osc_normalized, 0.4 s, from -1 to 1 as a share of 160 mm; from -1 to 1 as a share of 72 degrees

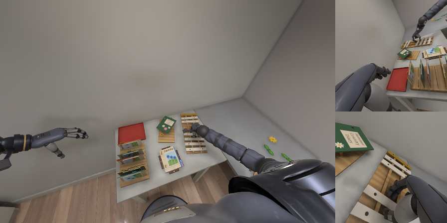R 494 -351 28, -1 0 -100, 94 -35 -1, 28, tips 14 25 124, 24 68 125, 6 68 126, -10 40 66, -21 39 59. L 484 314 281, 0 -24 -97, -51 84 -21, 96, tips 15 12 123, 21 -106 124, 4 -106 125, -13 -107 122, -28 -104 102. Base. Camera 126 -25 771, 64 -21 -74, -31 -95 0

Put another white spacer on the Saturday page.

[0.000, 0.000, 0.000, 0.000, 0.000, 0.000, 0.92, 0.002, 0.035, 0.000, 0.001, -0.042, 0.001, 0.000, -0.053, -0.002, 0.000, 0.000, 0.000, 0.000, 0.000, 0.000, 0.000, 0.000, 0.000, 0.000, 0.000, 0.000, -1.00, 0.000, 0.000, 0.000, 0.000, 0.000, 0.000, 0.000, 0.000, 0.000, 0.000, 0.000, 0.000, 0.000, 0.000, 0.000, 0.000, 0.000, 0.000]
